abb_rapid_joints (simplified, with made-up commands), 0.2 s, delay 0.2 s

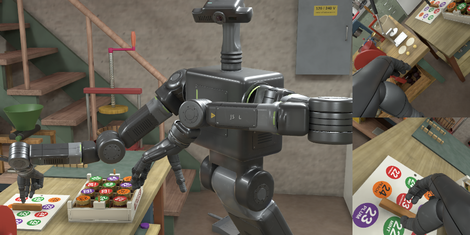R joints 46 21 9 45 -29 -99 108, 487 -556 60, 10 -8 -99, -65 -76 0, 31, tips 15 24 125, 24 70 125, 7 69 125, -10 40 66, -22 39 60. L joints 109 65 -104 133 89 -51 15, 347 148 292, 0 0 -100, -57 82 0, 96, tips 15 12 123, 21 -106 124, 4 -106 125, -13 -107 122, -28 -104 102. Torso joints 375. Base. Camera 958 1129 740, -54 -81 -23, -83 56 -2
T_ROB_R: MoveAbsJ [45.7,20.8,9.0,44.5,-29.4,-98.9,108.4], v10, fine, tool0;
T_ROB_R: g_MoveTo 30.7;
T_ROB_R: Set_thumb [14.9,23.7,124.6];
T_ROB_R: Set_index [23.7,69.5,125.4];
T_ROB_R: Set_middle [6.7,69.4,125.0];
T_ROB_R: Set_ring [-10.2,40.4,66.2];
T_ROB_R: Set_little [-21.7,39.2,59.6];
T_ROB_L: MoveAbsJ [109.0,64.9,-104.4,132.7,88.9,-50.6,14.7], v10, fine, tool0;
T_ROB_L: g_MoveTo 96.0;
T_ROB_L: Set_thumb [15.0,12.0,123.1];
T_ROB_L: Set_index [21.1,-105.7,124.2];
T_ROB_L: Set_middle [4.0,-106.2,125.3];
T_ROB_L: Set_ring [-12.6,-106.9,121.5];
T_ROB_L: Set_little [-28.2,-104.4,102.2];
Set_torso [374.6];
Set_base [0.0,0.0,0.0];

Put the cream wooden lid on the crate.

T_ROB_R: MoveAbsJ [46.2,20.3,9.0,38.4,-29.6,-94.1,111.3], v150, fine, tool0;
T_ROB_R: g_MoveTo 30.9;
T_ROB_R: Set_thumb [15.4,23.4,124.3];
T_ROB_R: Set_index [23.9,69.2,125.5];
T_ROB_R: Set_middle [6.7,69.5,125.1];
T_ROB_R: Set_ring [-10.2,39.6,66.2];
T_ROB_R: Set_little [-21.5,39.3,59.6];
Set_base [-0.2,-0.2,0.0];
